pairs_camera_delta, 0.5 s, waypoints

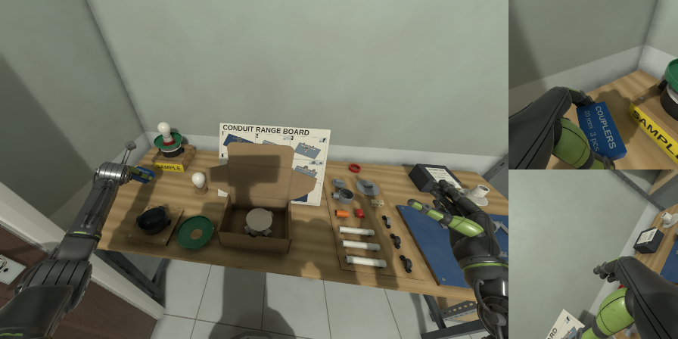R 388 55 411, -47 -66 59, 88 -30 37, 96, tips 15 -12 123, 21 106 124, 4 106 125, -13 107 122, -28 104 102. L -477 21 778, 21 25 94, 93 26 -27, 86, tips 15 3 125, 24 -98 126, 6 -98 125, -10 -41 57, -22 -41 52. Base. Camera 1432, 0 -75 -67

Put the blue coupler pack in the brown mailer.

R: position x=+1 y=+0 z=+0 rotation rx=+0.0 ry=+0.0 rz=+0.1 | L: position x=+103 y=+24 z=-69 rotation rx=+0.0 ry=+4.5 rz=+3.8 grip=-15 thumb thumb_x=+0 thumb_y=-10 thumb_z=+2 index index_x=-1 index_y=+6 index_z=+1 middle middle_x=+0 middle_y=+5 middle_z=+0 ring ring_x=-1 ring_y=-1 ring_z=-1 little little_x=+0 little_y=+0 little_z=-1 | base forward=+0 left=+0 turn_left=+0.0
